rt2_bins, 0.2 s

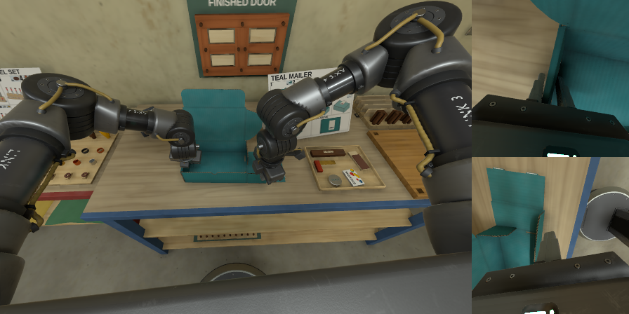R 430 -133 111, 14 -1 -99, -96 -26 -14, 0. L 591 154 27, 44 16 -88, -8 -97 -22, 23. Base. Camera 122 -8 619, 62 -6 -78, -9 -100 0

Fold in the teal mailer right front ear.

0 128 128 110 125 129 149 255 128 128 128 128 128 128 213 128 128 128
